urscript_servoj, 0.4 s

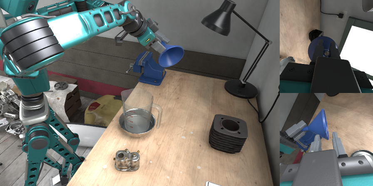R joints -18 120 33 116 93 -45 62, 511 -279 317, 74 17 -65, -6 -95 -31, 31. L joints 104 5 -101 71 80 -21 118, 604 -176 275, 54 -75 -39, 22 -33 92, 18. Torso joints 219. Camera 144 -883 600, 36 73 -58, 91 -42 2
servoj([-0.3185, 2.0959, 0.5734, 2.0183, 1.6244, -0.7807, 1.0826]) # right
rq_move(171) # right
servoj([1.8080, 0.0950, -1.7588, 1.2471, 1.3882, -0.3676, 2.0606]) # left
rq_move(205) # left
set_torso([0.219])

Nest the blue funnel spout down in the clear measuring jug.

servoj([-0.4046, 2.1393, 0.5736, 1.9777, 1.5914, -0.6991, 1.1056]) # right
rq_move(255) # right
servoj([1.8081, 0.0954, -1.7583, 1.2475, 1.3900, -0.3677, 2.0594]) # left
rq_move(225) # left
